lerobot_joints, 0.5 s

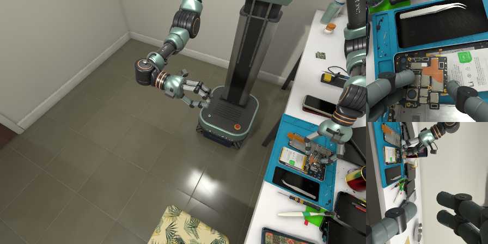R joints 41 -2 54 -102 92 94, 611 9 1004, -5 98 -18, -2 18 98, 22, tips 0 -20 145, 12 19 146, -12 18 146. L joints 0 37 100 31 -72 85, 520 431 827, 44 6 -90, -17 -97 -15, 41, tips 0 30 145, 12 -22 145, -12 -34 147. Torso joints 727. Camera 982 143 1478, -47 -29 -84, -48 88 -4
{"right_j1.pos": 40.9, "right_j2.pos": -1.8, "right_j3.pos": 53.7, "right_j4.pos": -101.8, "right_j5.pos": 92.4, "right_j6.pos": 93.6, "right_grip.pos": 17, "right_thumb_x.pos": 0.0, "right_thumb_y.pos": -20.1, "right_thumb_z.pos": 145.4, "right_index_x.pos": 11.5, "right_index_y.pos": 18.8, "right_index_z.pos": 146.2, "right_middle_x.pos": -11.5, "right_middle_y.pos": 18.4, "right_middle_z.pos": 145.9, "left_j1.pos": -0.1, "left_j2.pos": 37.0, "left_j3.pos": 99.8, "left_j4.pos": 31.0, "left_j5.pos": -72.1, "left_j6.pos": 84.7, "left_grip.pos": 32, "left_thumb_x.pos": 0.0, "left_thumb_y.pos": 30.0, "left_thumb_z.pos": 145.4, "left_index_x.pos": 11.5, "left_index_y.pos": -21.8, "left_index_z.pos": 144.8, "left_middle_x.pos": -11.5, "left_middle_y.pos": -33.6, "left_middle_z.pos": 147.0, "t1.pos": 726.6}

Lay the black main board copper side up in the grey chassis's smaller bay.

{"right_j1.pos": 40.8, "right_j2.pos": -1.8, "right_j3.pos": 53.9, "right_j4.pos": -101.8, "right_j5.pos": 92.4, "right_j6.pos": 93.7, "right_grip.pos": 17, "right_thumb_x.pos": 0.0, "right_thumb_y.pos": -19.3, "right_thumb_z.pos": 145.3, "right_index_x.pos": 11.5, "right_index_y.pos": 18.9, "right_index_z.pos": 146.1, "right_middle_x.pos": -11.5, "right_middle_y.pos": 18.5, "right_middle_z.pos": 145.9, "left_j1.pos": -5.3, "left_j2.pos": 42.3, "left_j3.pos": 102.0, "left_j4.pos": 34.7, "left_j5.pos": -68.4, "left_j6.pos": 87.6, "left_grip.pos": 20, "left_thumb_x.pos": 0.0, "left_thumb_y.pos": 20.1, "left_thumb_z.pos": 143.0, "left_index_x.pos": 11.5, "left_index_y.pos": -21.4, "left_index_z.pos": 144.6, "left_middle_x.pos": -11.5, "left_middle_y.pos": -18.7, "left_middle_z.pos": 144.1, "t1.pos": 726.7}
